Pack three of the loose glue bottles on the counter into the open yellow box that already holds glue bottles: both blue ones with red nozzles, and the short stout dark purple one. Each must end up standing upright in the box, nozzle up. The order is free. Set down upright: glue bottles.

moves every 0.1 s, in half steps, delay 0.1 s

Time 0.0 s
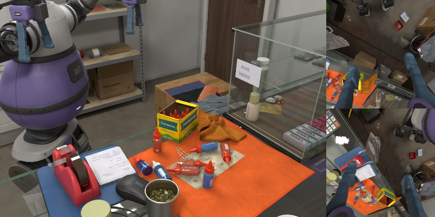C529 R416571450500600500521500598100e340537437 L473579539500600500521500598100e457532617

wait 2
R503500495504506497500
R506502489507512494500
R508504482511520492500
R511506475516528489500
R518508470521534485500
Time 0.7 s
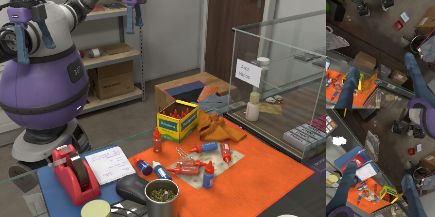C529 R418572448504600505530494595100e339540436 L474579539500600500521500598100e457532617

R523512465525540485500
R528516459532548485500
R533522454536552486500
R541528453540554488500e501568473
R549532453545556491500e510576471
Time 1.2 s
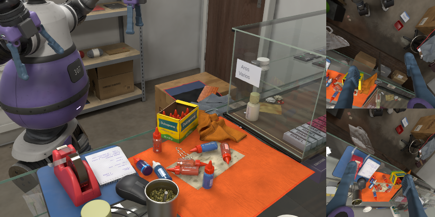C529 R424576437524593526562464570100e336553430 L473579539500600500521500598100e457532617

R560538453548558494500e519574474
R569542457551558500500e530572475
R579546465554556503500e544574475
R590550473555552509500e555568480
R601550483554548513500e566556484
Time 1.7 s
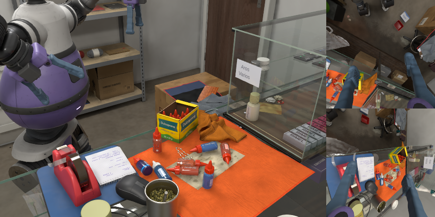C529 R442587425548574547582444505100e344574423 L473579539500600500521500598100e457532617

R607552494551546518500e573546489 Le498498500
R611544505547544521500e578536492
R621538514546544523500e589524496
R619534520540540524500e588508500
R611524524532536526500e585496507
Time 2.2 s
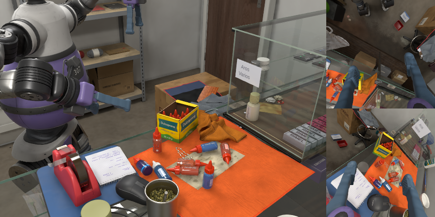C529 R472599424559558556579470447100e366586420 L473579539500600500521500598100e456531617

R606512527526534525500e580486512
R599504526521534522500e577480515
R590498522516534519500e569474518 Le500500502
R581492518513532516500e561468520
R570484514509530512500e555464519
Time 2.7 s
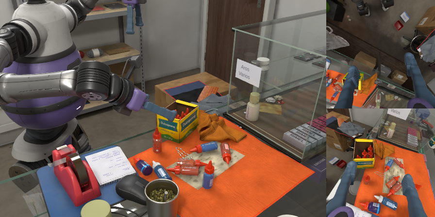C529 R501602431563559550561503420100e389582423 L474579539500600500521500598100e456531617

R561478510506526511500e543466522
R552476506504524507500e541464520
R544476503501522506500e528470519
R533476501501518504500e524474516
R524480499500514502500e513480512
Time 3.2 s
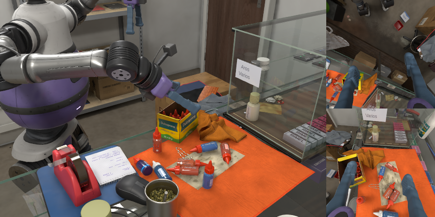C529 R517596434568563538539513409100e402572429 L474579539500600500521500598100e456531617

R516486499500508500500e508484509
R508494500500504500500
R502498500
hold
hold
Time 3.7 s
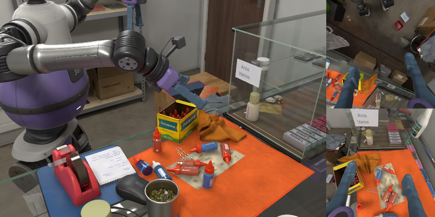C529 R521593434570563533532514406100e404569431 L474579539500600500521500598100e456531617

R493502497500500500460
R489510494500500500460
R491540494500500498460
R495572497500500498460
R500588500500500500473
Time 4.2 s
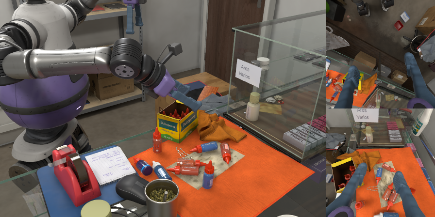C529 R519599433570563533532513406051e402570430 L473579539500600500521500598100e456531617

R504590501
R509586504
R514580507
R516572507
R514558507
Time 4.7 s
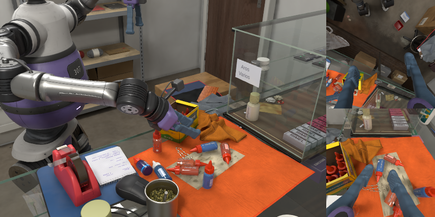C529 R521623434570563533532514406034e403581429 L473579539500600500521500598100e456531617

R507532505
hold
hold
hold
R509520504
R518540508
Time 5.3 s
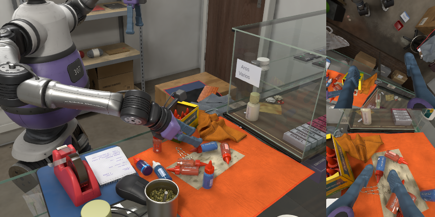C529 R523629435570563533532514406034e406585430 L473579539500600500521500598100e456531617

R520542510
R518536508
R514528507
R511520504
R507512503
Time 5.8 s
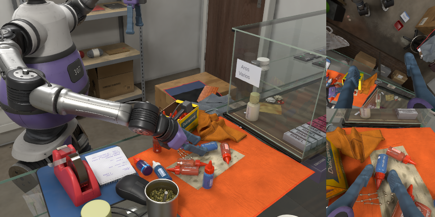C529 R527638437570563533532514406034e411590434 L473579539500600500521500598100e456531617

hold
hold
hold
R500502500500500500481
hold
hold
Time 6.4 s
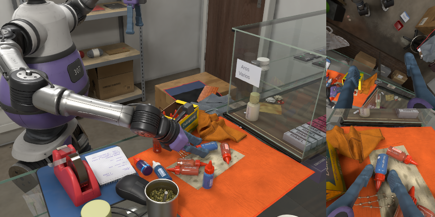C529 R528640437571563533532513406034e412591435 L473579539500600500521500598100e456531617

hold
hold
hold
R500484500500500500490
R500472500
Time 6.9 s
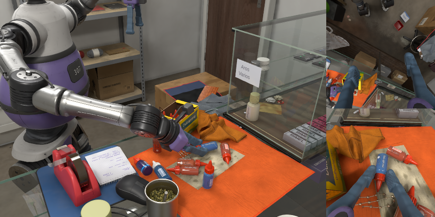C529 R528640437571563533532513406022e412591435 L474579539500600500521500598100e456531617

R500478500e502480498
R500492500e502490500
hold
hold
hold
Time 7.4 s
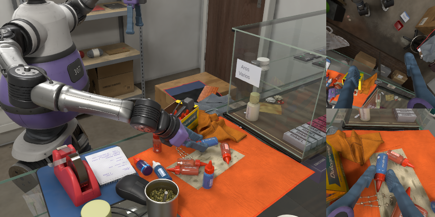C529 R528636437571563533532513406022e412588435 L474579539500600500521500598100e456531617

R500484500496496501500
R498468500492492500500
R498468500484484499500
R498480500476478501500
R498486500473476499500
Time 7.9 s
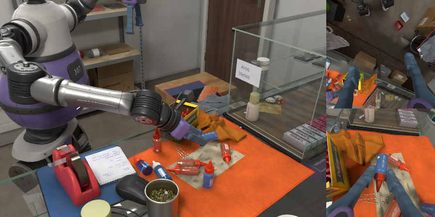C529 R528631437567566533540505409022e412585435 L473579539500600500521500598100e456531617

R498488500473474499500
R498488500474474501500
R498488500474476501500
R496490501473476499500
R496490499473476499500
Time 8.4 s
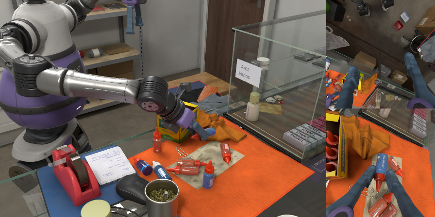C529 R527627437560574530561483423022e416581438 L474579539500600500521500598100e456531617

R496492501475476499500
R498492500475476499500
R498492500474476501500
R498494500474476501500
R496496501473476499500
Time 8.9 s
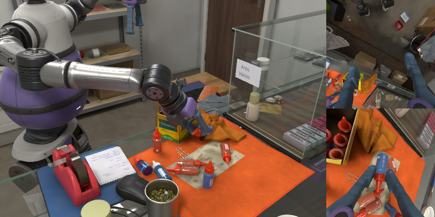C529 R526625437553581524577466446022e418578439 L474579539500600500521500598100e456531617

R496496499473474499500
R496496499473474499500
R498498500473476499500
R498498500473476499500
R498498500474476501500
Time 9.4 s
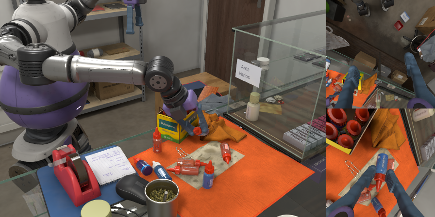C529 R526624437549586515586455476022e419575440 L474579539500600500521500598100e456531617

R496498499476476501500
R496500499475476499500
R496502499473476499500e494484499
R498500498473476499500
R498500500473476499500
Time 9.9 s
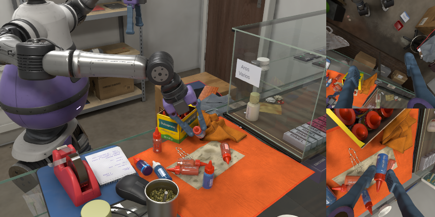C529 R525624437547588504588453508022e419572441 L474579539500600500521500598100e456531617

R498502500473474499500
R498504498474474501500
R498502498474476501500
R498502500473476499500
R498502498475476499500
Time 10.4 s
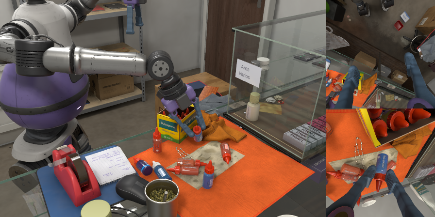C529 R524625437547588492582460540022e418570441 L474579539500600500521500598100e456531617

R498504498475476499500
R498504500473476499500
R498504500473476499500
R500504498473476499500
R500506498474476501500
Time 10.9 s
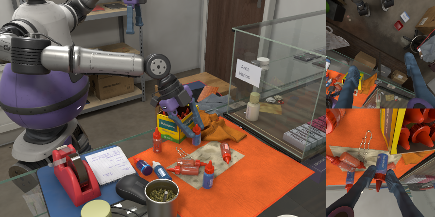C529 R524626437551584482569473567022e417568440 L474579539500600500521500598100e456531617

R498504500474476501500
R498504500473476499500
R500506498475476499500
R500512498480478500500
R500516500482482500500
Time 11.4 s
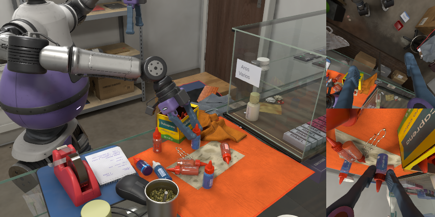C529 R523627436556579474551492586022e415568439 L473579539500600500521500598100e456531617

R500520500
R498522500
R500516500500500500500
hold
R500500500
